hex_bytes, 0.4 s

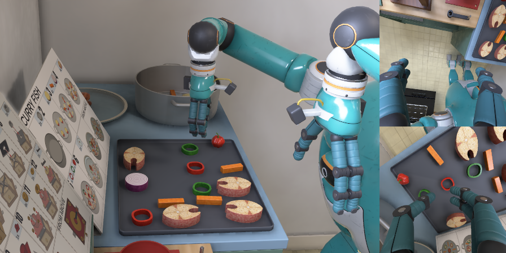R 75 528 1043, 8 100 0, -28 2 -96, 28, tips 0 -23 146, 12 22 146, -12 22 146. L 244 387 625, 0 100 0, -26 0 96, 126, tips 0 75 145, 12 -74 147, -12 -74 147. Base. Camera 651, 4 45 89, 100 -8 0

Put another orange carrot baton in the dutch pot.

A1FC908CE83281D598C76800800800800800800800800800800800800800800800000800800800800800800800800800800800800
